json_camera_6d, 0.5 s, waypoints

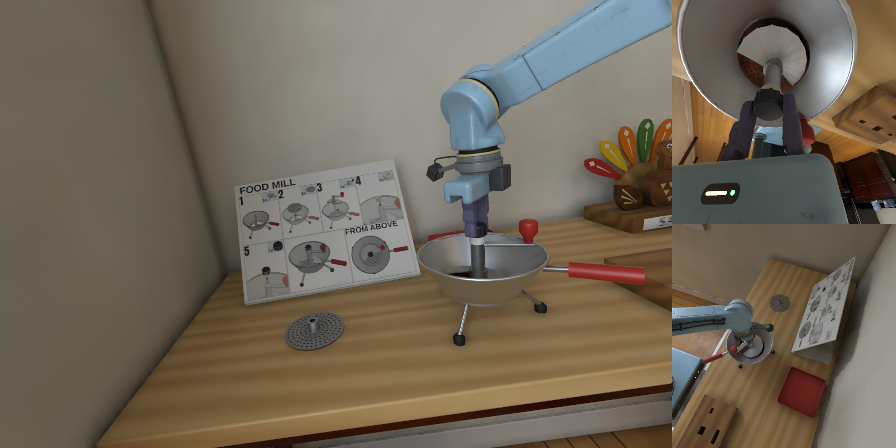R 244 -2 513, 17 95 27, 73 -31 61, 31. Camera 338, -17 -95 -26
{"arm": {"position": [0.244, -0.002, 0.513], "rotation": [-0.662, -0.096, 0.743, 0.730, -0.309, 0.610], "gripper": 0.031}}

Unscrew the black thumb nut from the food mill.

{"arm": {"position": [0.234, -0.002, 0.517], "rotation": [-0.979, 0.123, 0.163, 0.121, -0.292, 0.949], "gripper": 0.020}}
